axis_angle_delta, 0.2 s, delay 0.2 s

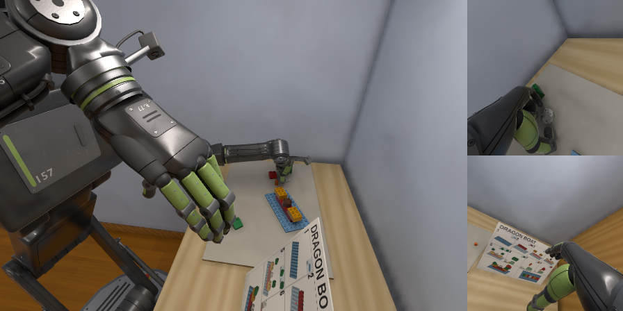R 464 -58 438, 0 0 -100, 100 0 0, 96, tips 15 -12 123, 21 106 124, 4 106 125, -13 107 122, -28 104 102. L 483 583 20, 0 -1 -100, -3 -100 1, 27, tips 16 -18 106, 16 -76 108, 6 -44 75, -10 -40 66, -22 -39 59. Base. Camera 611 -230 648, -35 77 -54, 91 41 -1

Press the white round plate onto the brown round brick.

right position: 0.0 0.0 0.0; rotation: 0.99 -0.16 -0.02 0.1
left position: 0.0 0.1 -1.4; rotation: 0.85 -0.49 -0.20 0.1; gripper: 2.7; thumb: 0.0 0.0 0.1; index: 0.0 0.0 0.0; middle: 0.0 0.0 0.0; ring: 0.0 0.0 0.0; little: 0.0 0.0 0.0
base: 0.0 0.0 0.0
